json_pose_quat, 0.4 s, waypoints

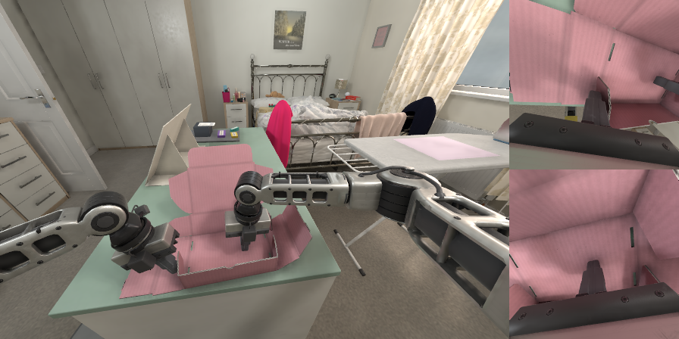R 426 -26 15, 0 9 -100, 5 -99 -9, 0. L 377 151 39, 1 -32 -95, 5 -95 32, 0. Base. Head -8 32. Camera 127 -13 459, 84 -12 -53, -14 -99 0
{"right": {"position": [0.426, -0.026, 0.015], "rotation": [0.044, -0.999, -0.027, -0.001], "gripper": 0.000}, "left": {"position": [0.377, 0.151, 0.039], "rotation": [0.160, 0.987, 0.023, 0.001], "gripper": 0.000}, "base": [0.000, 0.000, 0.000], "head": [-0.140, 0.560]}

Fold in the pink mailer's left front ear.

{"right": {"position": [0.426, -0.026, 0.005], "rotation": [0.044, -0.999, -0.027, 0.000]}, "left": {"position": [0.373, 0.097, 0.044], "rotation": [0.087, 0.996, 0.026, 0.000], "gripper": 0.001}}
